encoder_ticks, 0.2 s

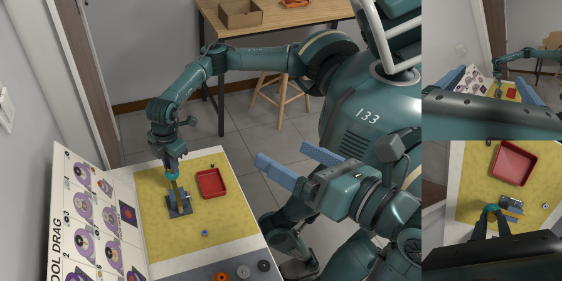R joints 80 37 -80 88 -98 94 -162, 512 -180 104, -1 0 -100, -53 85 1, 22. L joints 52 26 17 128 -84 94 -18, 368 174 461, 42 -90 -11, -86 -35 -38, 110. Torso joints 344. Base. Camera 577 486 841, -19 -69 -69, -96 29 -2
2958,2465,1139,3048,938,3118,210,22,2644,2346,2239,3505,1092,3122,1845,110,344,0,0,2048

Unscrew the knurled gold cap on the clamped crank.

2957,2468,1139,3051,938,3118,210,37,2643,2346,2239,3505,1092,3122,1844,110,344,0,0,2048
